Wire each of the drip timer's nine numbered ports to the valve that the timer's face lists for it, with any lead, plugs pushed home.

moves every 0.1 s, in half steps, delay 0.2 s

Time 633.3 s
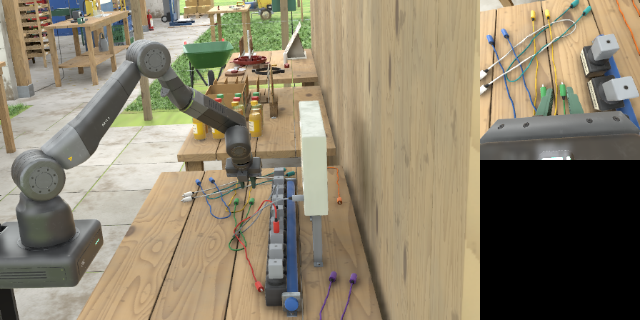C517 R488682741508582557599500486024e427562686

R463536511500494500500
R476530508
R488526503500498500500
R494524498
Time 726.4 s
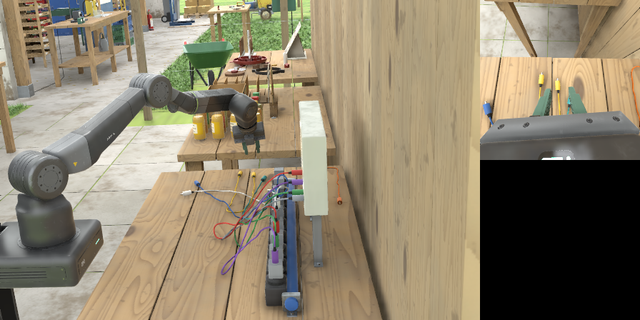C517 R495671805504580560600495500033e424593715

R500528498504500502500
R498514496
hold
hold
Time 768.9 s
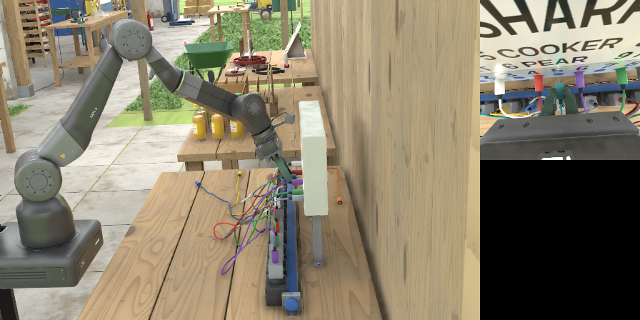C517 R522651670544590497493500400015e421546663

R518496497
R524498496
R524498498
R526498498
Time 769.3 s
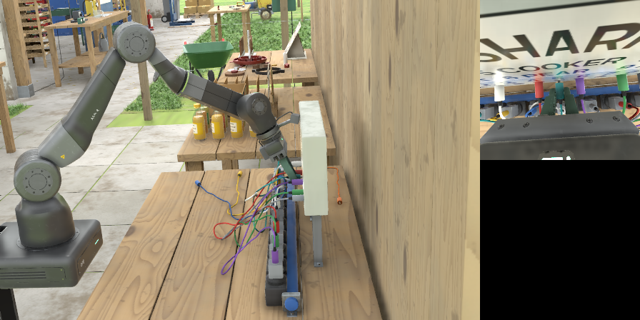C517 R525651670543590497493500400015e424548663

hold
hold
R506498500
R496498500
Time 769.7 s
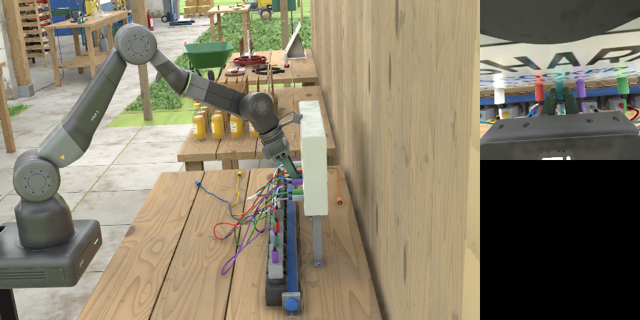C517 R526651670543590497493500400015e424548663

R494498498
R494498498
hold
hold
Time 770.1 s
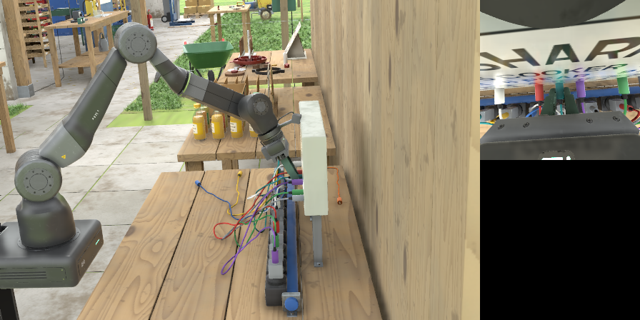C517 R526651670544590497493500400015e423547663

R496498498500500500513
hold
hold
hold
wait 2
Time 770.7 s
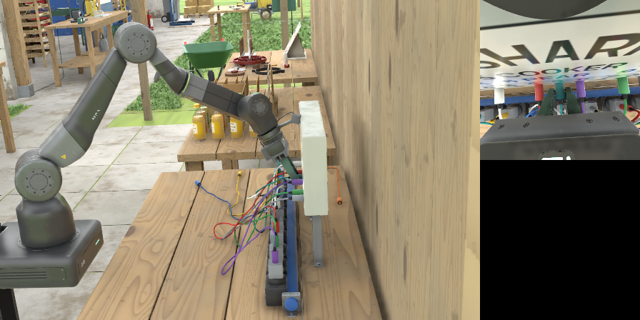C517 R525651670545589497493500400028e423547663

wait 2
R490484499
R482468501
R470446502500498500500
R460432507498496502500
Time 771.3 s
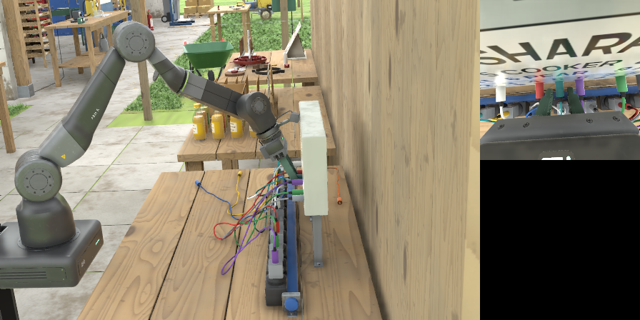C517 R524648670545589497493500400028e421545662

R457442521498488502500
R457464539498478504500
R448478562496468506500
R435478583495462508500
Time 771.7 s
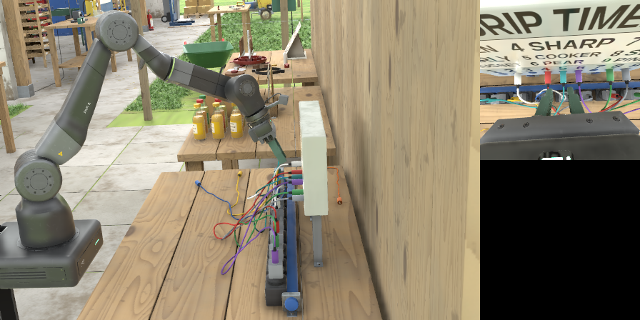C517 R515636675543590500503499400028e411538662

R426478595495458508500
R425482599497456508500
R427492601497456508500
R429504601498456506500
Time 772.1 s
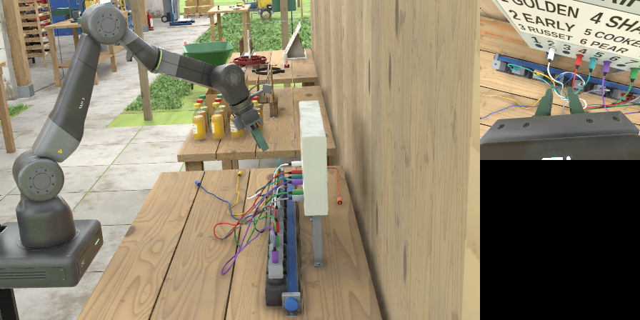C517 R500632695536593509533496406028e402533666

R431516603498456506500
R433522605500454506500
R435526605500454506500
R435528603500454504505
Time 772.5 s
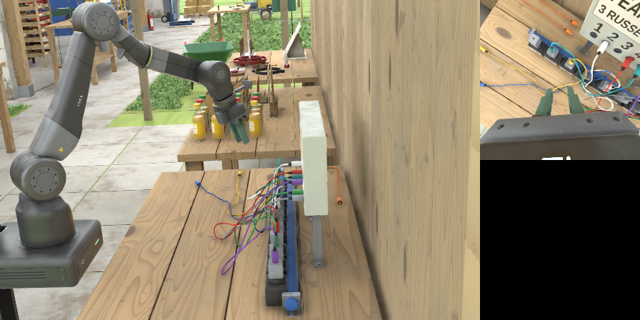C517 R486635718527594518563497422028e397533673

R433528605502454504500
R433526605502454504500
R435526603504454502500
R435530601504454502500
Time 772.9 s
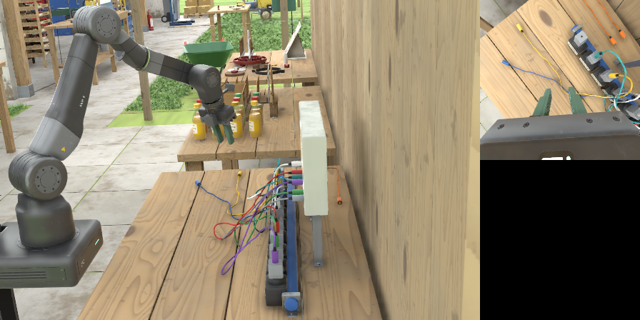C517 R471642742517595526586499449033e396537682

R439536598504454502500
R443544598506454502500
R448556596508454501500
R452562593508454501500
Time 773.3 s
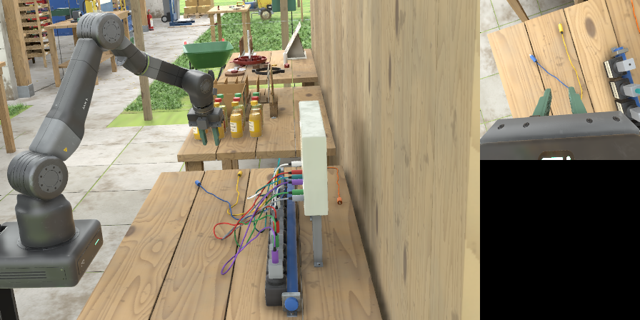C517 R458650764505594533598501481033e396543694

R456564591510454501500
R458562585510454501500
R464554567510456499500
R473544548510462499500
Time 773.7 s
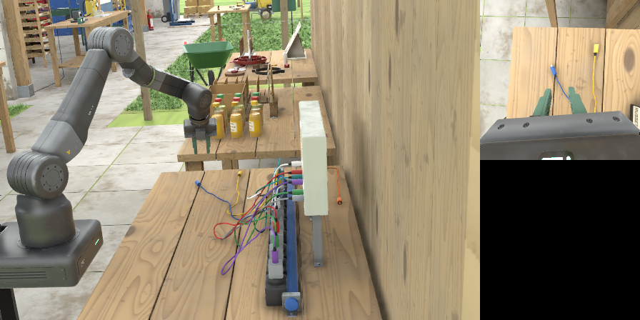C517 R448664784492592538599502517033e399556708

R484546527508474499500
R493552511506484500500
R496546502504492500500
R500530498
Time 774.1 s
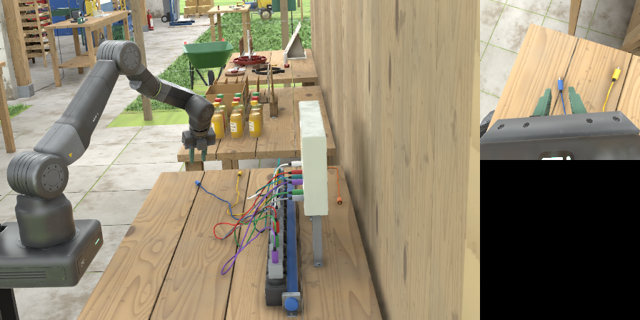C517 R444675792484590540593500537033e402565714

R500514498
R500502498500500500500
R498498498
hold
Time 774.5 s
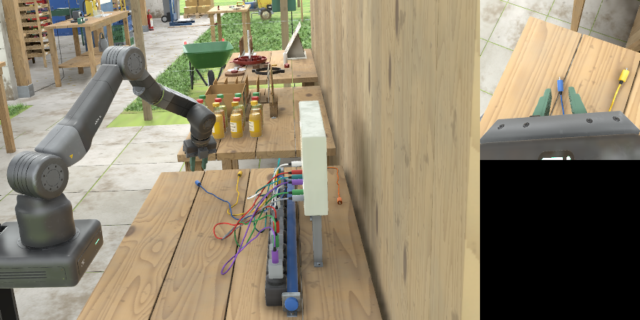C517 R444680792483590541592500539033e403568716

hold
R498506500
R496516504
R495534510500502500500
R493548513
R493548511500502500500
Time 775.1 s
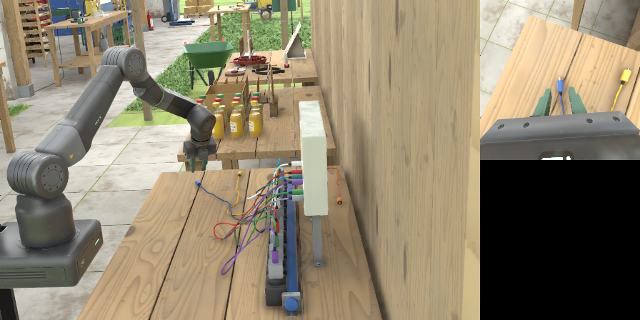C517 R444683793483590541592500538033e404571718

R494538506
R496530500
R498524498
R500516498
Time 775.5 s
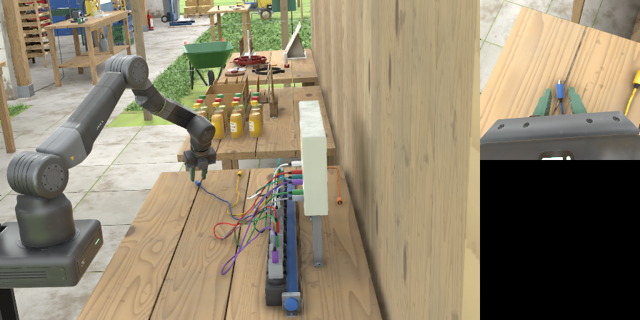C517 R443693795484590541593500537033e404577721

R500506498
R500500498
R498498498500500500467
hold
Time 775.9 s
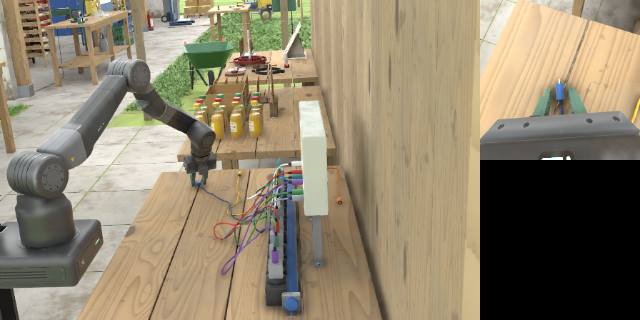C517 R443696795484590541593500537033e405579722

R498498498
hold
hold
hold
hold
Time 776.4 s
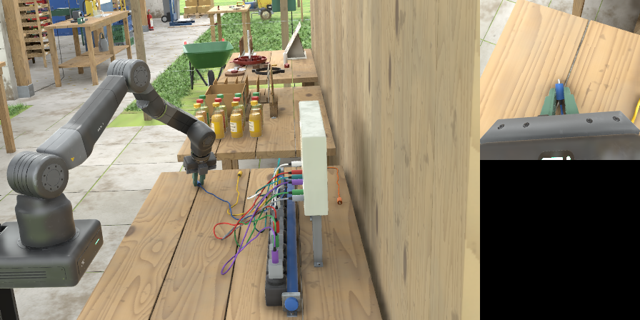C517 R443696795484590541593500537014e405579722

hold
R500490498
R500478498
R498452498
R498428498500502500500
R500412496500506500500
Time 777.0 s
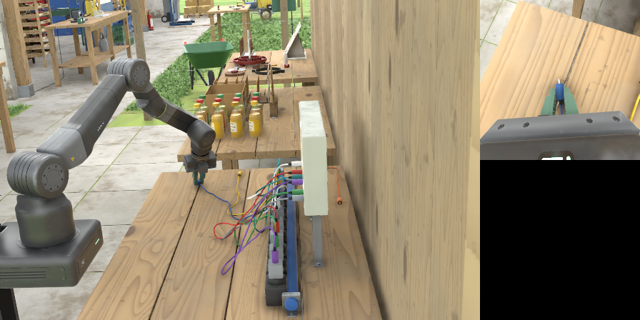C517 R443693795484590541593500537014e404575720

R505410488500510500500
R514418469500520500500
R525430448500528500500
R533434428500534500500
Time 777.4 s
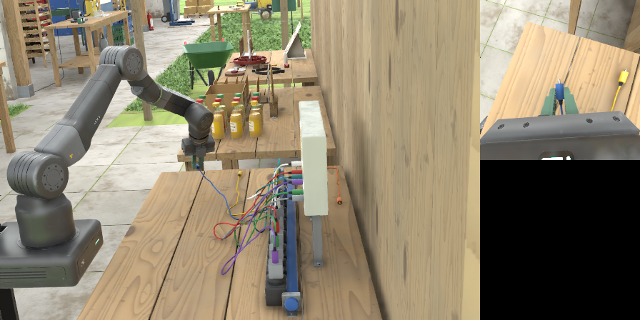C517 R444675793486590542595500531014e400563713

R540434413500538500500
R544432405500540500500
R545434403498540500500
R545440401498540500500
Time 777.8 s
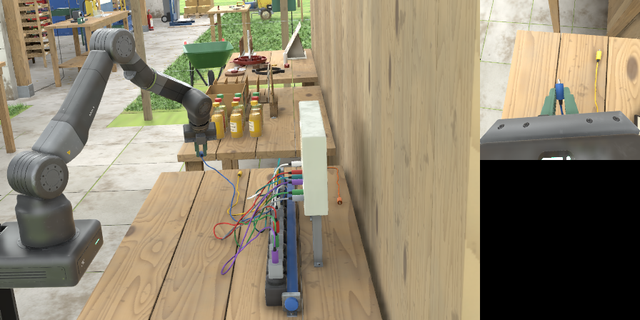C517 R452660777498590544600500505014e398548699

R547446399500540500500
R549456394500540500500
R551466390498540500500
R551474388498540500500
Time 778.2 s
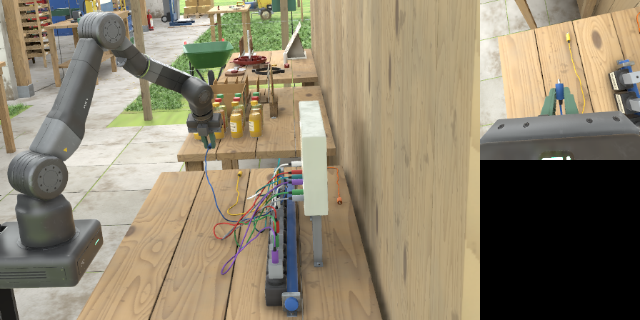C517 R463648755511590543597501474014e396538684

R550474386500540498500
R550474386500540498500
R550474386498540500500
R550476384498542500500
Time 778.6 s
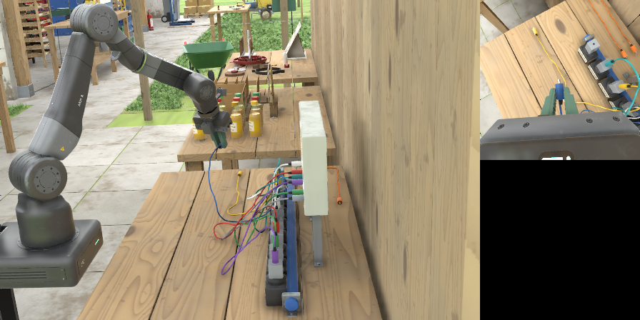C517 R474642731523590538585501447014e395532673

R550476384498542500500
R550476384500540500500
R550478384500540500500
R548488384498540500500
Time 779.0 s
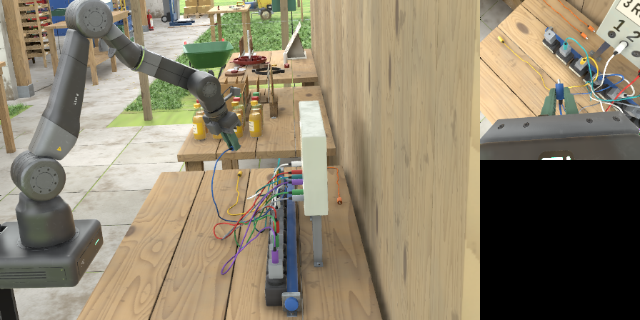C517 R485637706533590528564501423014e395529663

R548500386498540498500
R548512386500540498500
R548522386500540500500
R547528389498540500500
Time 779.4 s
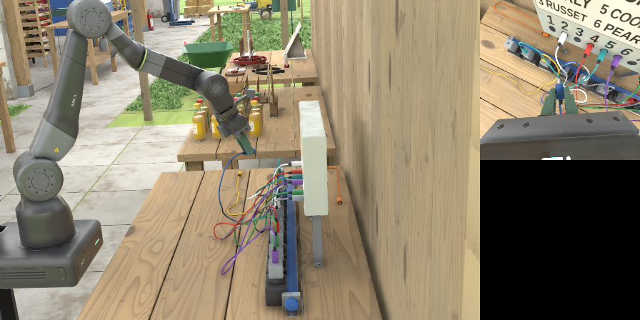C517 R496635681540590517538500408014e399530657

R543528395498540500500
R536524415498538498500
R530522440500534498500
R532528466500524500500
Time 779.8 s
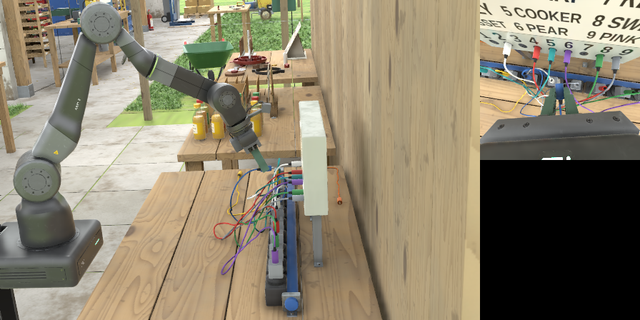C517 R506641657543590504509500400014e408534653

R539536483498514500500
R534532496
R520522499
R506508500
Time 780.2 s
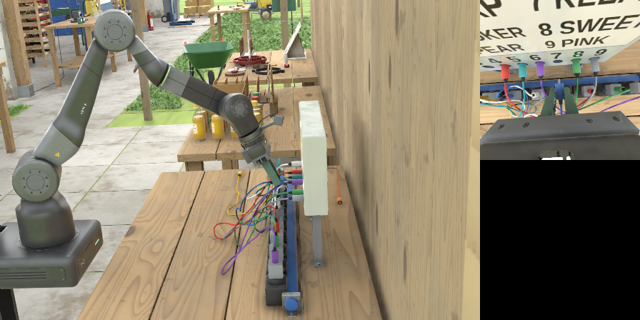C517 R514648651543590497493500400014e417540653

hold
hold
hold
R504498500
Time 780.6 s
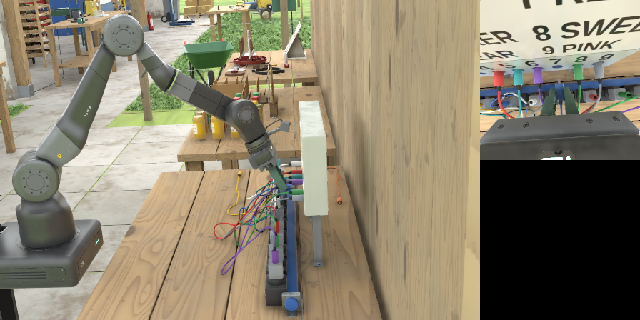C517 R516650651543590497494500400014e418541653

R508498499
R514498497502502500500
R520498497
R520498499
R518498499
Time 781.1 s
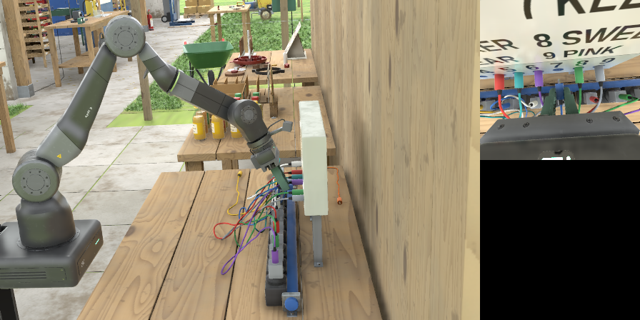C517 R519650650543590497493500400014e420542653

R518498497
R518498497
R518498497500500498500
R522498497
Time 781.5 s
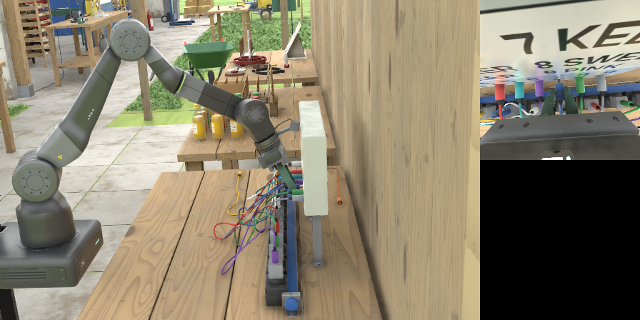C517 R523650650543590497493500400014e423545653

R522498497
R520498497
hold
hold
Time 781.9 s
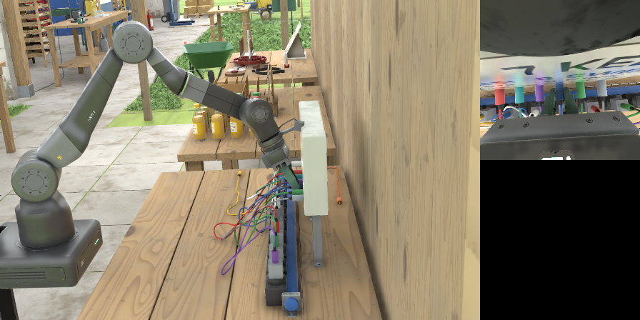C517 R525650650542591497493500400014e424546653

R508498497
R496498498
R494498498
hold
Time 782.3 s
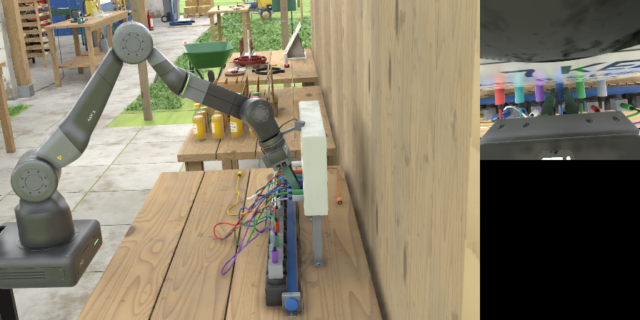C517 R525650650542591497493500400014e423545653

hold
R496498498500500500514
hold
hold
hold
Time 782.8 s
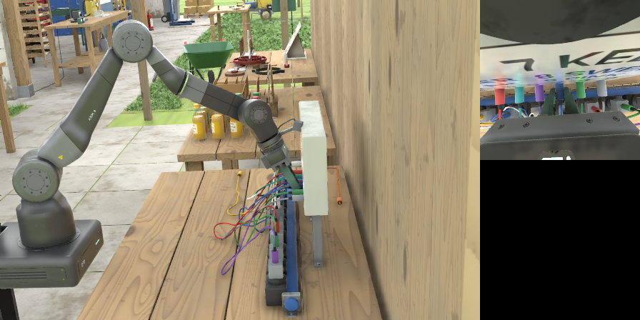C517 R525650650544590498493500400014e423545653

hold
hold
hold
R492484501
R482468501
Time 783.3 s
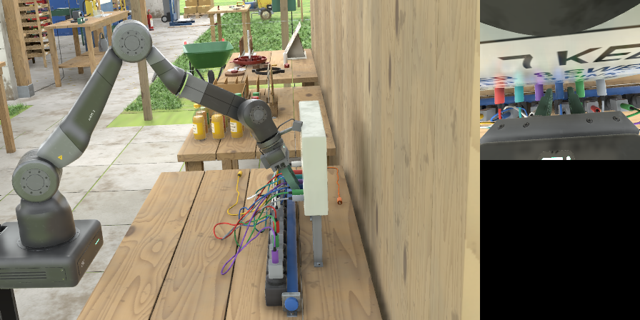C517 R524650650543590497493500400028e423545653

R466446506500498500500
R455436515500492502500
R443460544498480504500
R435498573496468506500
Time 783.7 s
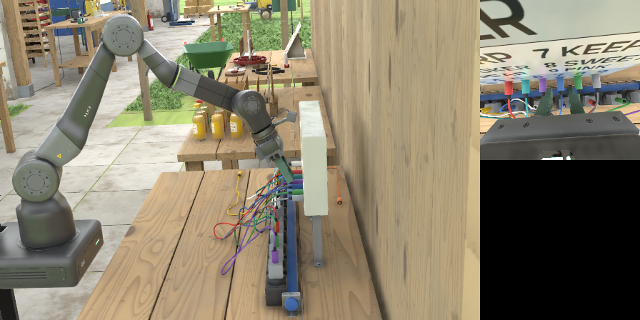C517 R518640652543590498496500400028e415538653

R435516583497454508500
R441514578499444510500
R441510580499440508500
R438508586500438506505
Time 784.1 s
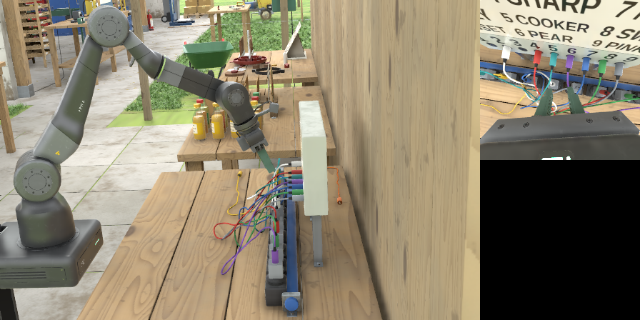C517 R505642668537593509528499404028e408534656

R428504597502438504500
R425504603502438504500
R425506603504438502500
R428506597506438500500
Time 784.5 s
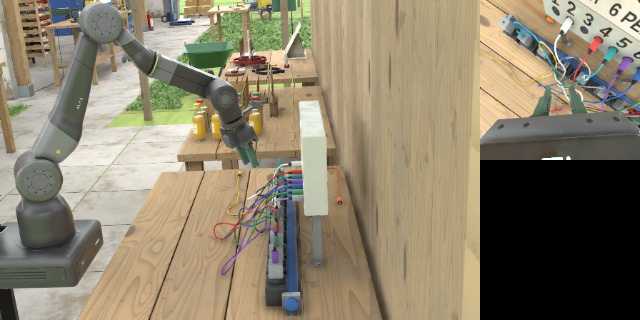C517 R490643689526594524568500427033e402532661

R437512582508440497500
R443522572510442495500
R440540568510448495500
R438552568508456497500
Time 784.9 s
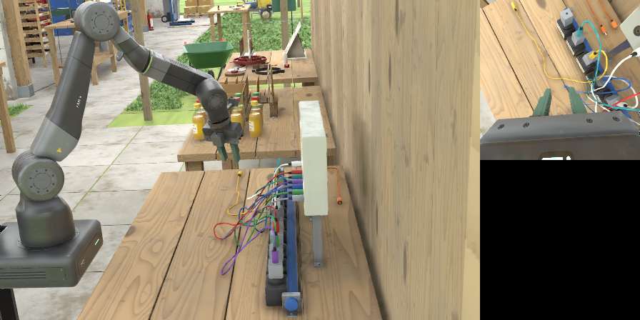C517 R476647708514592537593501464033e400533665

R451546551506472498500
R470528530504488498500
R485510511502496500500
hold
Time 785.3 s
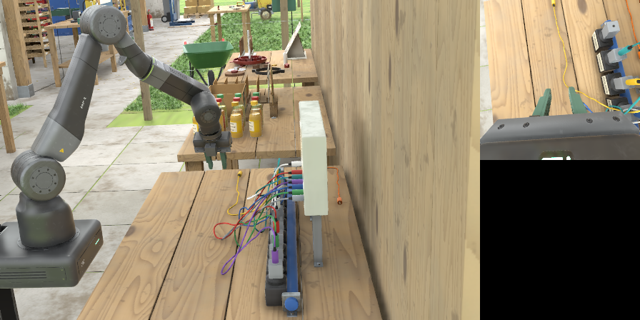C517 R466656720506590543599500486033e402535671

hold
hold
hold
B500505500
B500514500
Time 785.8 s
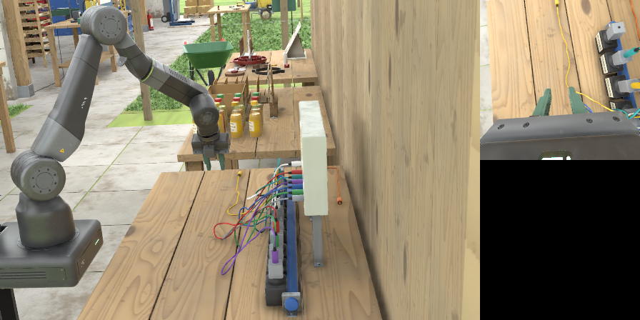C517 R466657720506590544599500486033e402536672

B500526500
B501536501
B501544501
B502552501
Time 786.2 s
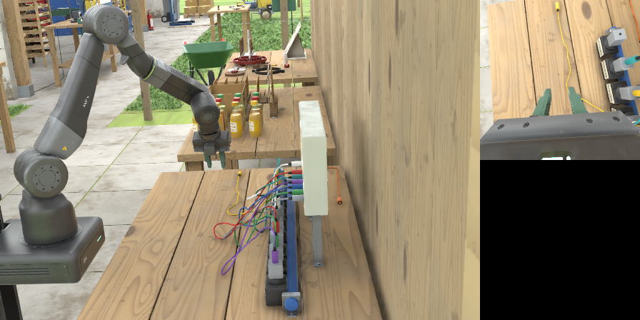C517 R467656730506590544599500486033e403536682

B502558500
B502562501
B501565501
B502567501
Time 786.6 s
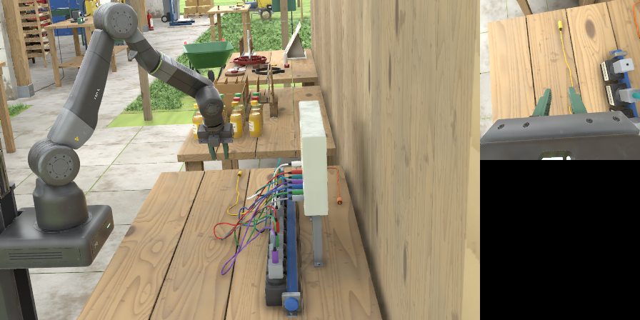C517 R469656755506590544599500487033e405536706

B502567501
B502565501
B501561501
B501555500
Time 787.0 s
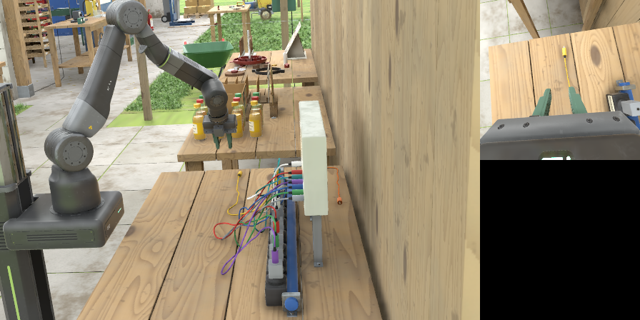C517 R471657785506590544599500487033e408536736

B501548500
B501541501
B501532501
B501522500
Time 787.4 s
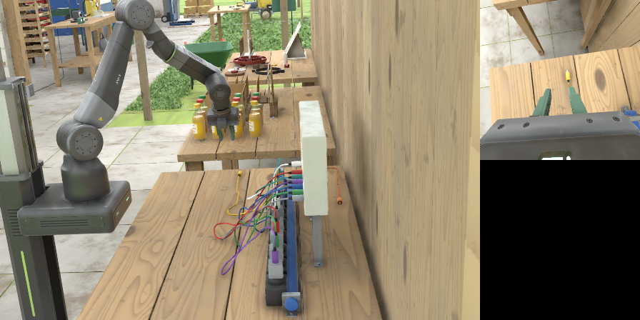C517 R473657806505590544599500487033e410535757

R498498496 B501511500
hold
hold
hold
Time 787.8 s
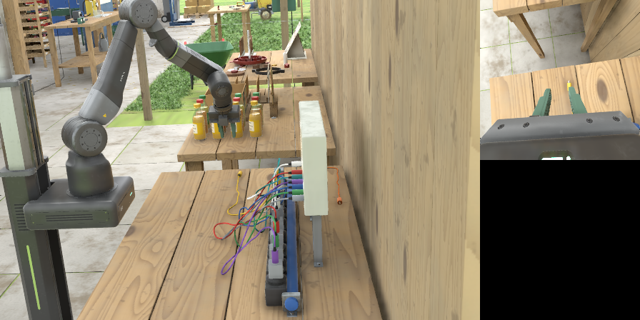C517 R474657812505590544599500487033e410535763

hold
hold
hold
hold
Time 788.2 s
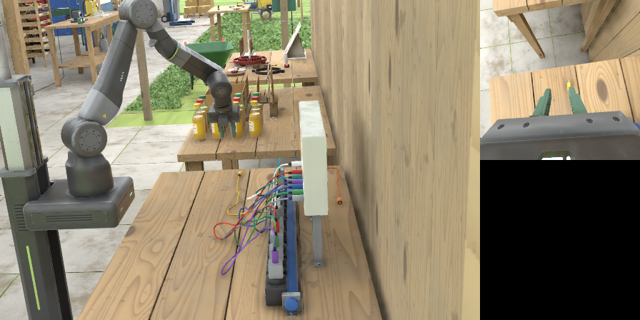C517 R474657812505590544599500487033e410536763

R508514496
R518534493
R529558490
R535574488500502500500
R525576490
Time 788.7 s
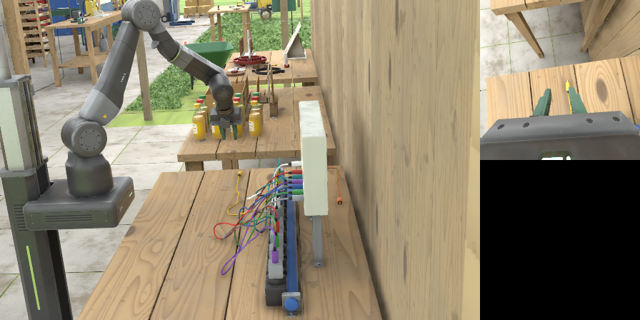C517 R476662812505590544599500487033e417540766

R510566493
R500544498
R498526498
R498510498
